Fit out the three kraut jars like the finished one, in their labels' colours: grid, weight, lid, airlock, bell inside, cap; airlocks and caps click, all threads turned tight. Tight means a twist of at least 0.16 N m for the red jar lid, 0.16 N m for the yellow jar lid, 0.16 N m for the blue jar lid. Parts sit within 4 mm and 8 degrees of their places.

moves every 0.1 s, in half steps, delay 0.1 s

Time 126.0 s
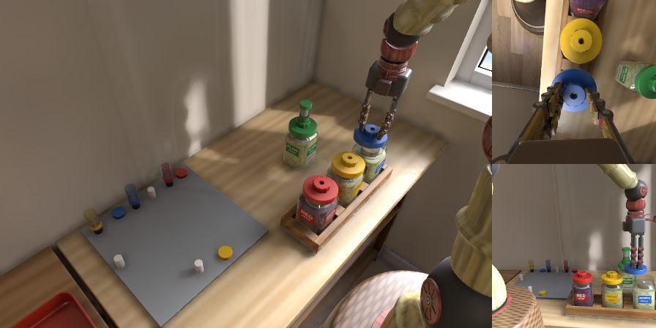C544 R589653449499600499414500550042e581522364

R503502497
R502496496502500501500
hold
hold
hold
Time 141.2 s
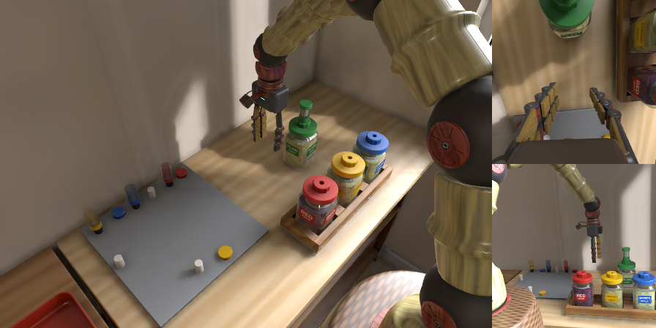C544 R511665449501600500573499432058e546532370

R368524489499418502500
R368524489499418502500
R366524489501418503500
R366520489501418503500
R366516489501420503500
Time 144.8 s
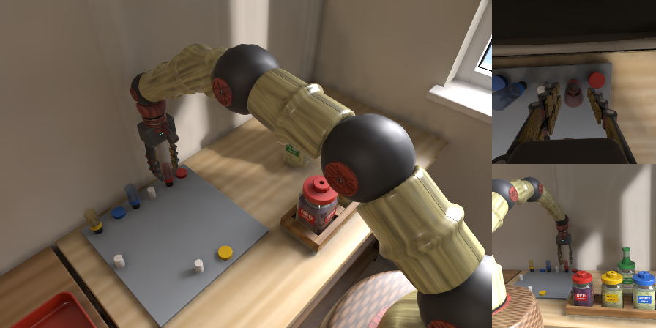C544 R438689444500600500569500572050e503571375

hold
hold
R503496499500500500470
hold
hold
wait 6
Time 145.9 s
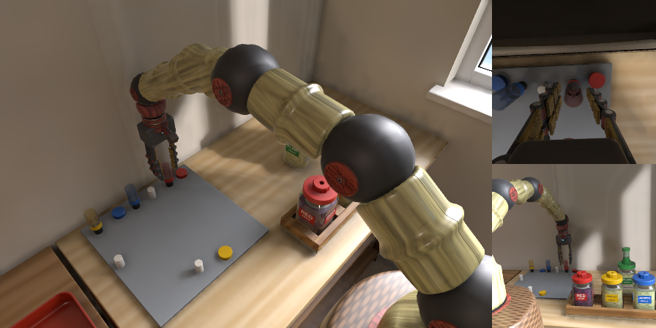C544 R438689444500600500569500572041e503571375

hold
hold
hold
R503492499
R503486499
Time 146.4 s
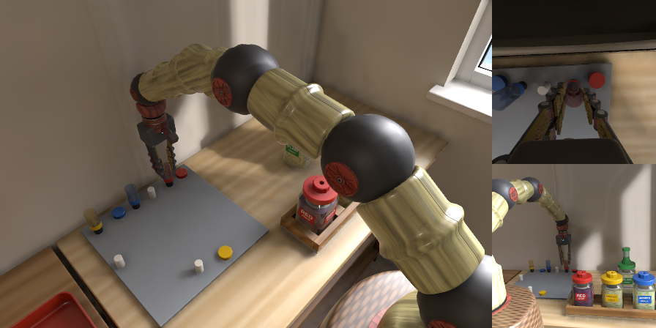C544 R438689444500600500569500572030e503571375

R503470499
R503454497
R513434495
R529414488
R556404480
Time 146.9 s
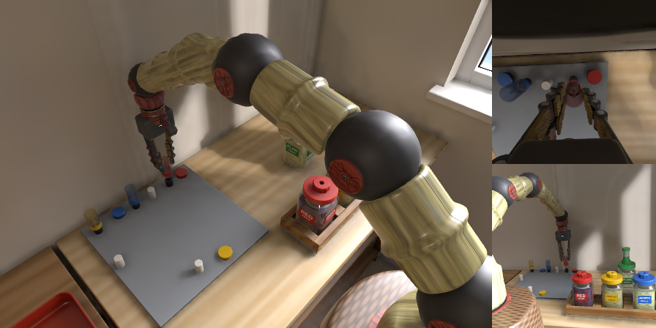C544 R439678443500600501569500572030e507560372

R583410472
R604424466
R614436461
R619446461
R619452461
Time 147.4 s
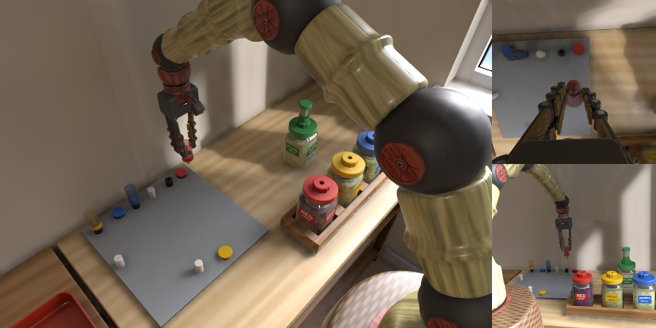C544 R464657435499600501569500572030e525533361

R622458458
R625462457
R625466457
R625470457
R625474457
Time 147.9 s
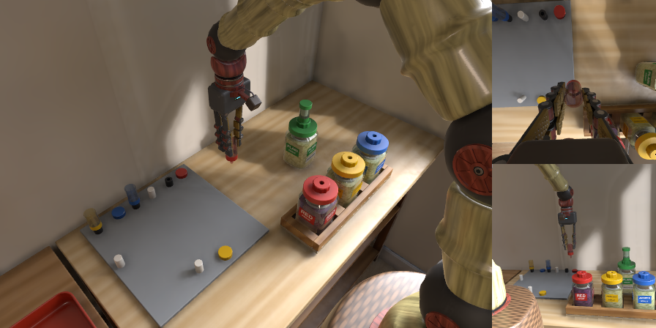C544 R493648425499600501569500572030e542519351

R627478456
R627482456
R627486456
R622490458
R615498460
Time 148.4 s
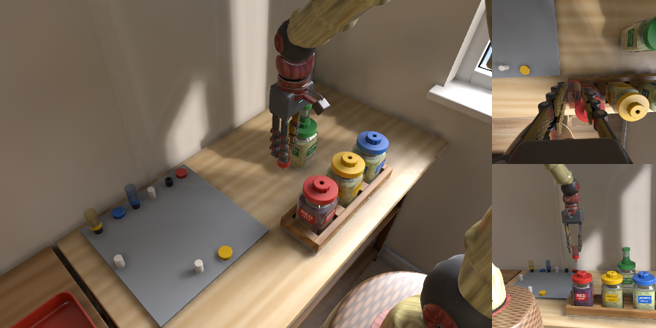C544 R527643414499600501569500572030e560509336

R592508467
R559514479
R528512490
R510506496
hold
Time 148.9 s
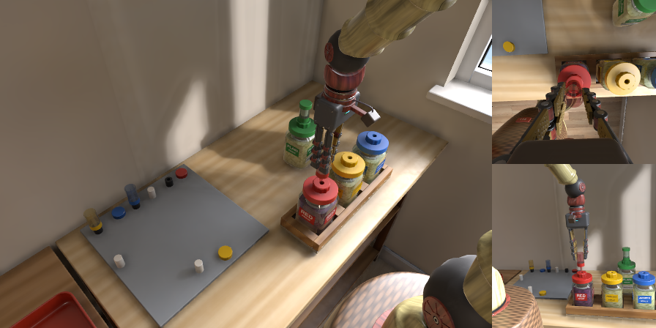C544 R548645407500600500569500572030e567507330

hold
hold
hold
hold
R499498497
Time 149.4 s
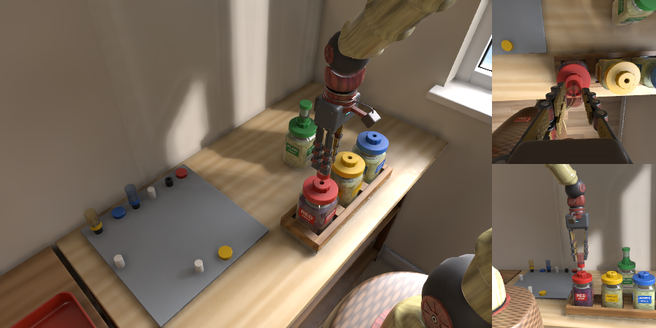C544 R548645407500600500569500572030e567507330

hold
hold
hold
R502498496
R501502498
R503506499
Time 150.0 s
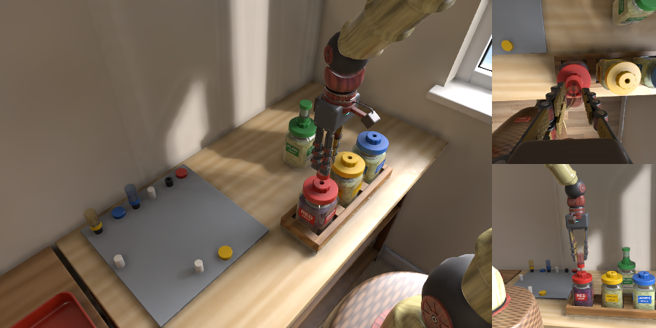C544 R548645407500600500569500572030e567507330

R503508499
R501508498
R501508498
R501508498
R501506498
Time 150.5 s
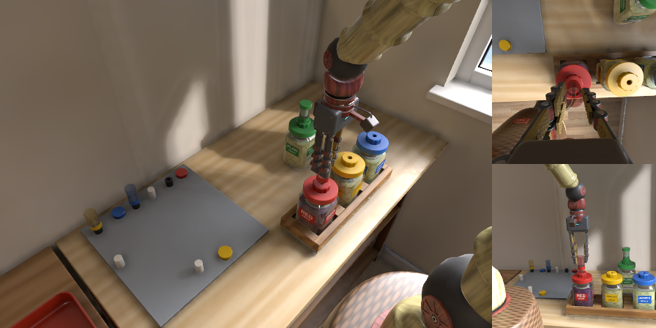C544 R548649407500600500569500572030e566508333

R499506497
R502508496
R502508496
R501506498
R501506498
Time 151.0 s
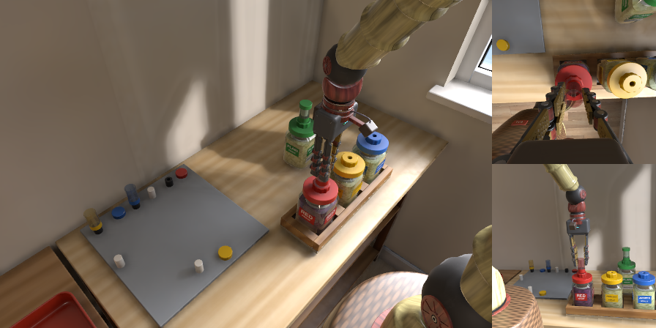C544 R548651407500600500569500572030e566509334

R501510498
R501514498
R501518498
R501520498
hold
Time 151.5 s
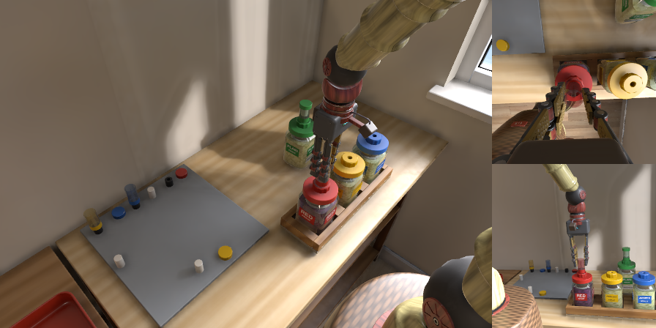C544 R548652407500600500569500572030e566509335

R501516498
R501512498
R501508498
R501502498
R501498498
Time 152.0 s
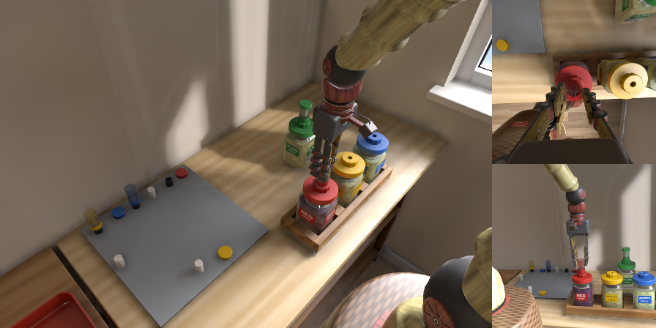C544 R548652407500600500569500572030e566509335

R501496498
hold
hold
R501496498500500500520
hold
hold
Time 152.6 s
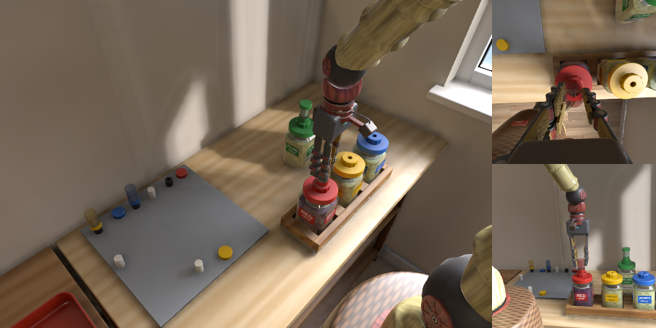C544 R548652407500600500569500572030e566509334

hold
hold
hold
hold
hold
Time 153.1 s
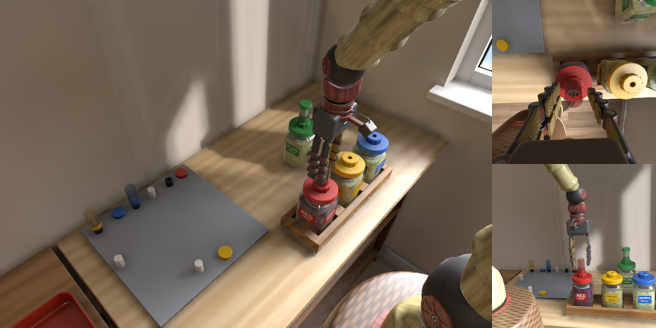C544 R548651407500600500569500572050e566509334

R502492496
R502484496
R501468498
R501450498
R491442496
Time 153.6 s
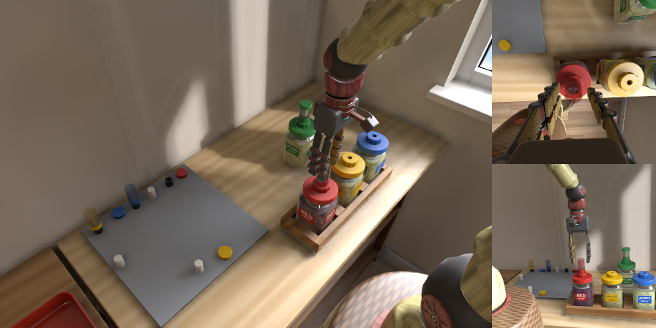C544 R548647407500600500569500572050e566508332

R472450495
R443468495
R414494494
R390514493
R379526492
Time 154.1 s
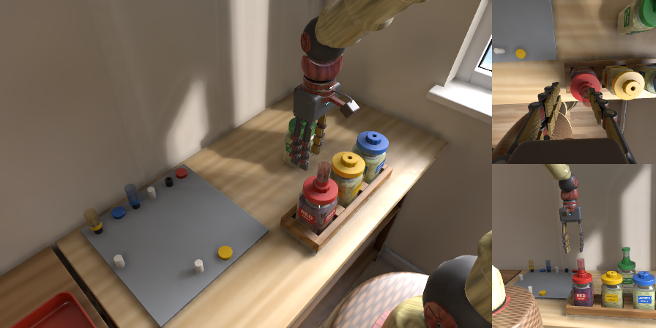C544 R530640406501600500569499572050e561506330

R378532490
R381536489
R383538489
R382540491
R382540491
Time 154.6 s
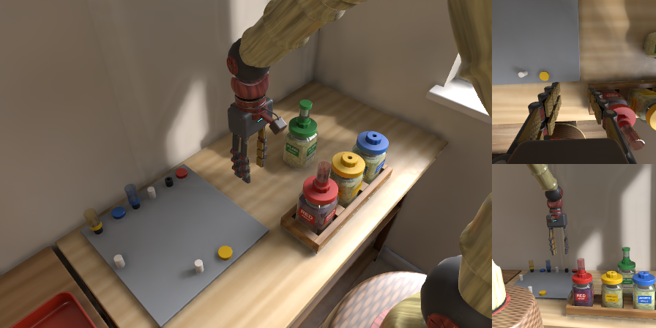C544 R496650404502600500569499572050e544514339

R382540491
R381540493
R381538493
R381538493
R381536493
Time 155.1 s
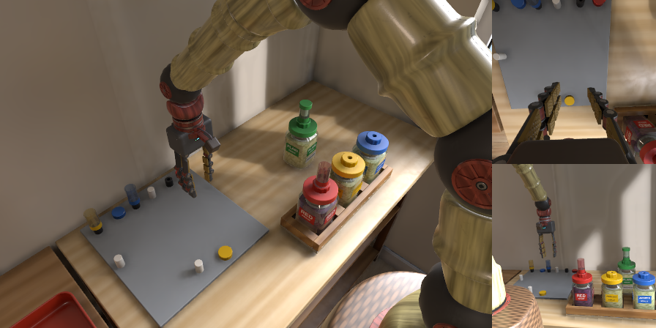C544 R463661402502600500569499572050e524526346

R381536493
R379534492
R379532492
R380530495
R380528495
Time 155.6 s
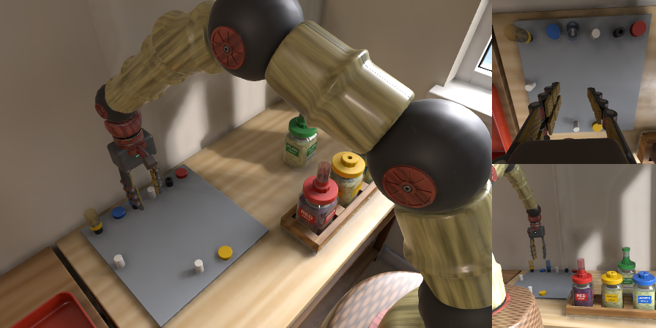C544 R430671400502600500569499572050e502544350

R379524494
R381518493
R389512494
R411508495
R442502497
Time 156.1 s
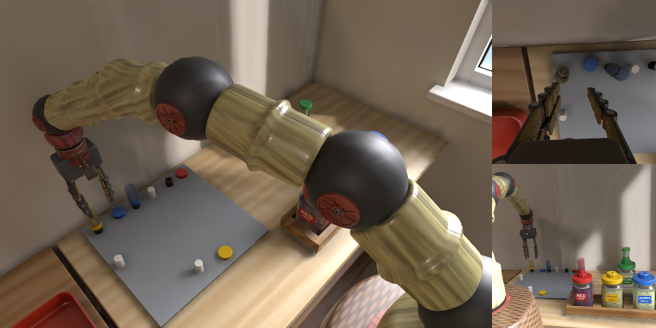C544 R401676398502600500569499572050e487563350

R470498500
R490494502
R502496501
hold
hold
